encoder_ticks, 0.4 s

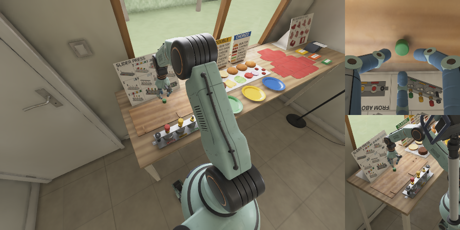R joints 6 40 78 1 56 -64, 576 -67 83, -2 0 -100, 53 84 -1, 41, tips 0 -29 147, 25 14 146, -25 14 146. Torso joints 289. Base. Head -30 55. Camera 35 174 670, 50 -29 -82, -50 -87 0
2121,2505,2935,2056,2682,1315,41,0,-29,147,25,14,146,-25,14,146,289,0,0,2048,1706,2670

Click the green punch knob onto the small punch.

2121,2507,2942,2056,2669,1314,42,0,-28,146,25,14,146,-25,14,147,289,0,0,2048,1706,2670
